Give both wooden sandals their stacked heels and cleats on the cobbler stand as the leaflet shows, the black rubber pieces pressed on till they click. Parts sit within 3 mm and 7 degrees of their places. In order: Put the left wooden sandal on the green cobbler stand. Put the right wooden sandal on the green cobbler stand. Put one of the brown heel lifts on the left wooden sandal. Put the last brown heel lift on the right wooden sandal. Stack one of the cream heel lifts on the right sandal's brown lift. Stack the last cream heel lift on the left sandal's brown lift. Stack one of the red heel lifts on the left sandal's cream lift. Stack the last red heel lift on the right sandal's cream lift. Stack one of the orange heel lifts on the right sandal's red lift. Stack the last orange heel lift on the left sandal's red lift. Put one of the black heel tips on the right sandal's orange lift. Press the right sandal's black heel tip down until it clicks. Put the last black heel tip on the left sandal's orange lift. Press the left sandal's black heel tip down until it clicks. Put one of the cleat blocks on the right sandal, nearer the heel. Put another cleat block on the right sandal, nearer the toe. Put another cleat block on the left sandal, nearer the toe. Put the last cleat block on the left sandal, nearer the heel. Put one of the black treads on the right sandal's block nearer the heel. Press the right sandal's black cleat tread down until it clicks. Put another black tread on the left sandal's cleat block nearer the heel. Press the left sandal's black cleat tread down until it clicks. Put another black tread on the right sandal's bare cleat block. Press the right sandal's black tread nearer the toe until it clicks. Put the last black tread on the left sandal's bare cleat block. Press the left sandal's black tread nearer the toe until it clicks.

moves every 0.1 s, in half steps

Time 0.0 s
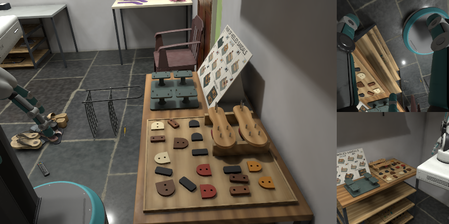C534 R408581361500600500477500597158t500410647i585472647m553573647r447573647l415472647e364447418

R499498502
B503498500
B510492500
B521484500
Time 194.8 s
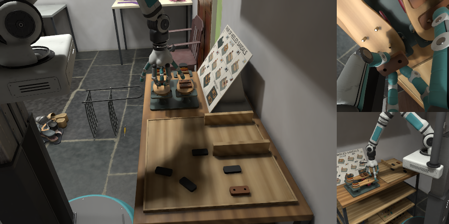C534 R488627503500600499503499400025t500479646i594470643m512517646r488516646l411471645e447478465

R483514536503498499500
R491508515
R496502502
hold
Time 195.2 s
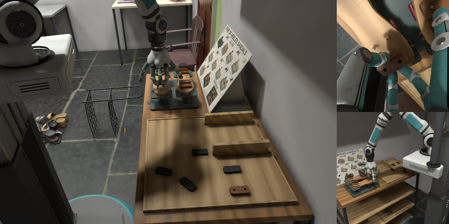C534 R486629506500600500504500400025t500479646i594470643m512517646r488516646l411471645e446480469

hold
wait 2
R500496496
hold
R499498495
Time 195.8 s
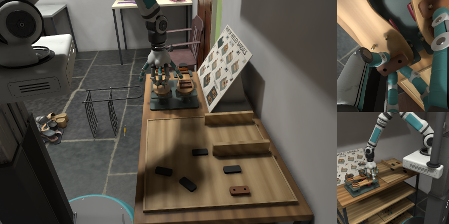C534 R486629506500600500503500400025t500479646i594470643m512517646r488516646l411471645e446480468

hold
hold
hold
R498504499r500494498
R499512497
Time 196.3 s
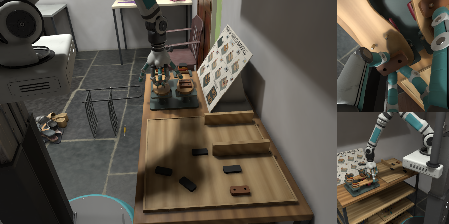C534 R486630506500600500504500400025t500479646i594470643m512517646r488516646l411471645e446480469

R499516497
R499514497
R498508499
hold
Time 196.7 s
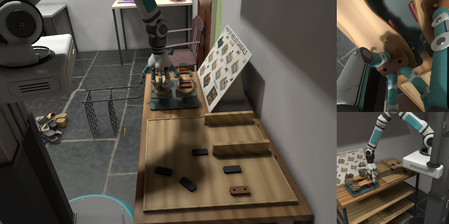C534 R486633506500600500504500400025t500479646i594470643m512517646r488516647l411471645e448483470

hold
hold
R499502497
R499504497t500505497m500497499r500496498
R499504497t500502500m500499500r500499500
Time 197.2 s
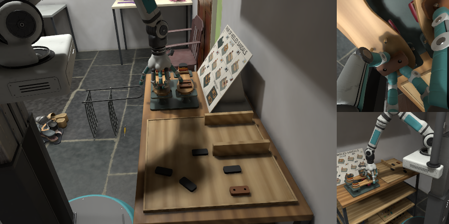C534 R486634506500600500504500400025t500478646i594470643m512517646r488516646l411471645e448483470

Rt500499500m500501500r500501500
Rm501501500r499501500
hold
Rt500499500m501501500r499501500
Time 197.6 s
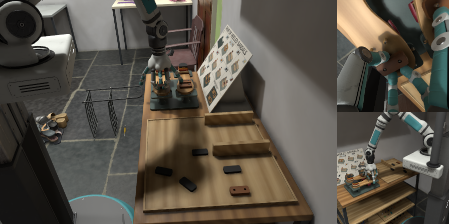C534 R486634506500600500504500400028t500477647i594469643m513518646r487518647l411471645e448483470

Rt500497500m502502500r498502500
hold
Rt500499500m501501500
hold
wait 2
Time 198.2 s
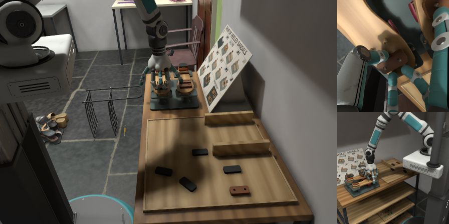C534 R486634506500600500504500400033t500475647i594469643m514520646r486519647l411471645e448483470

R501482491
R507466481t500499500i499500501r499501500
R519458453t500498500i507498495m502502500r498503500l490497495
R531460425i509497494l484495490
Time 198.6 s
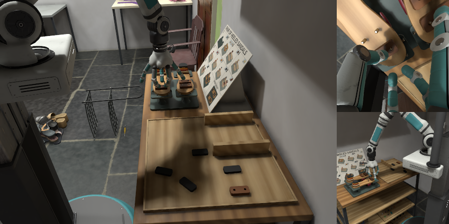C534 R488629501500600500504500400034t500474647i595469643m514520646r485520647l408470645e447479466

R544468403i509497494l484495489
R551476391i512496490m501501501l488496491
R552486385i507497494l491497492
R552492382i507498494l494498495
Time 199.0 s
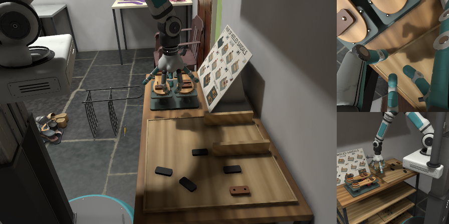C534 R500623476500600501504501400039t500473647i607465635m516522647r484522647l390464632e451474452

R552498382i507498494l497499497
R554500383l496499496
R552504385i503499497l497499497
R551508384
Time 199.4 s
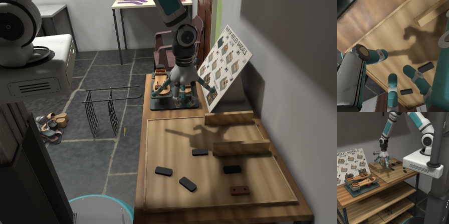C534 R511624451500600501504501400039t500473647i612464630m516522647r484522647l389464631e457475439

R552510382l497499497
R552512382
R552514385
R552516385
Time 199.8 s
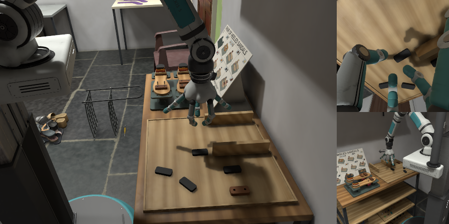C534 R522627426500600501504501400039t500473647i611464631m516522647r484522647l388464630e463480426

R552518385
R552520385
R550522385
R550526388
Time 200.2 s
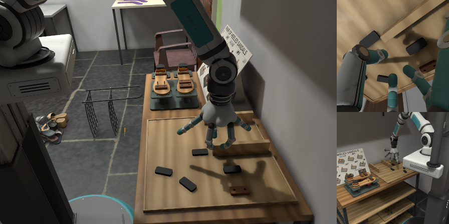C534 R533632401500600501504501400039t500473647i611464631m516522647r484522647l388464630e469488412

R550530388
R548534391
R544540403
R537544418
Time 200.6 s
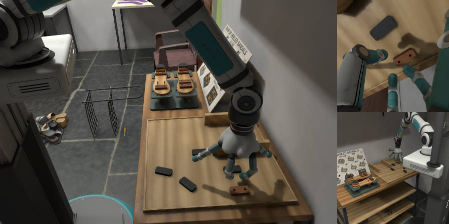C534 R543640379499600501504501400039t500473647i611464631m516522647r484522647l388464630e475502400

R524540444
R510532471
R503518490
hold
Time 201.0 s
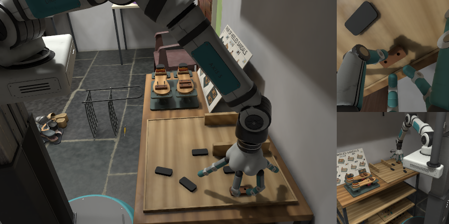C534 R546647373500600501504501400039t500473647i611464631m516522647r484522647l388464630e477512396

hold
R499496502498500499500
hold
hold
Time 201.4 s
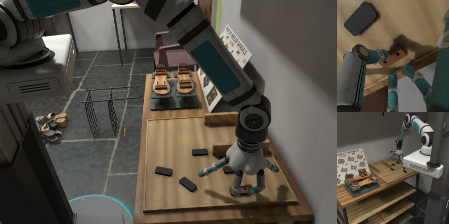C534 R546646373500600500504500400039t500473647i611464631m516522647r484522647l388464630e477512396

hold
R497498501
R496498502
R495498504
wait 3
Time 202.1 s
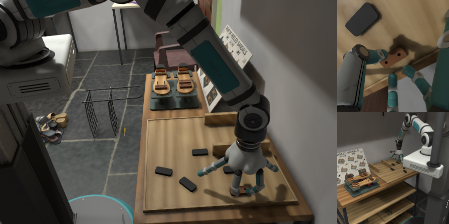C534 R545646373500600500504500400039t500473647i611464631m516522647r484522647l388464630e477511396

R498512499
R498526499t500502500m498498500r501499500l499500499
R497530501t500505500m497496500r503496500
R499522502t500505500m497495500
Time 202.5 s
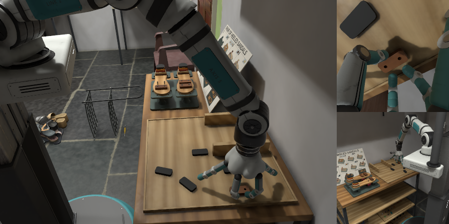C534 R545650373500600500504500400037t500474647i611464631m515521647r484522647l389464631e478515396

R499510502t500505500m497495500r503496500
Rt500505500m496495500r503496500
Rt500501500m499499500r503496500
Rt500503499m498497499r501498499
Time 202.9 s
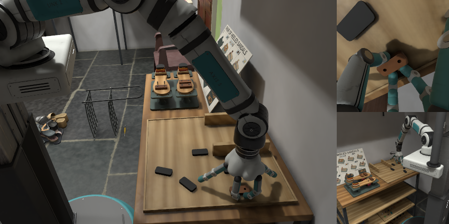C534 R546652373500600500504500400027t500478648i611464631m513517648r488518648l390464631e478516396

Rt500506496i499500500m497495496r502496497l499500499
Rt500508496i496501504m496494496r503495497l503501503
R498490499i494502505l506502505
R498480499t500508497i494502505l507502505
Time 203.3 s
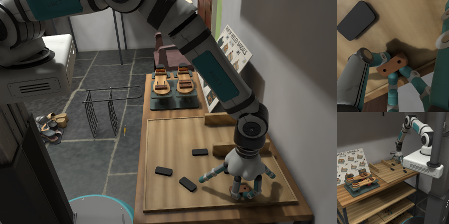C534 R546651373500600500504500400025t500479647i606466635m512517647r488517646l394466635e478516396

R498472499i494502504l506502505
R499470502i494502504m497494498l506502504
R499478502m498493497l506502504
Ri494502504l504501503
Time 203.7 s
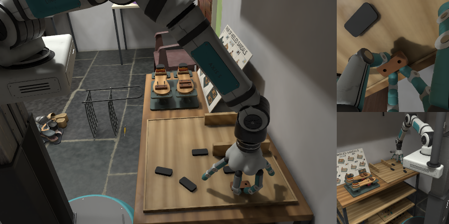C534 R545647373500600500504500400025t500479647i599468640m512517647r488517647l401468641e477512396

Ri494502504l504501503
hold
R497496501r501495497l499499499
R496484507
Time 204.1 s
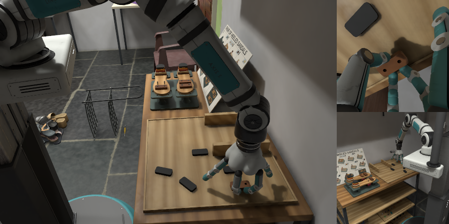C534 R545647373500600500504500400025t500479647i594469643m512516647r488517646l403468642e477512396

R491470515
R481458540500502500500
R470454566
R460456590
